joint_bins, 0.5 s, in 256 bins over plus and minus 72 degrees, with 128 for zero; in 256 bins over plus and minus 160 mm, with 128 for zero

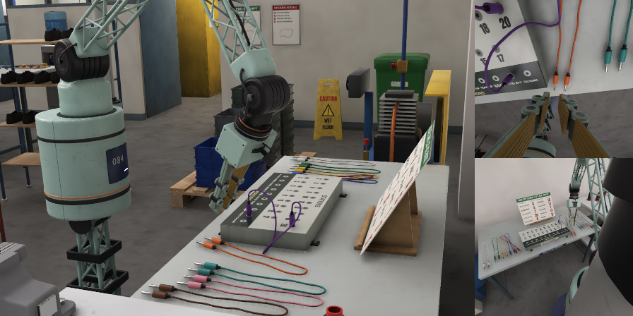R joints 26 55 93 -1 61 -6, 635 -307 128, -45 20 -87, -35 -94 -4, 21. Torso joints 235. Base. Camera 1190 -1620 633, -35 90 -26, 94 35 -4

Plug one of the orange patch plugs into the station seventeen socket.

129 150 100 130 163 126 30 128 128 128 128
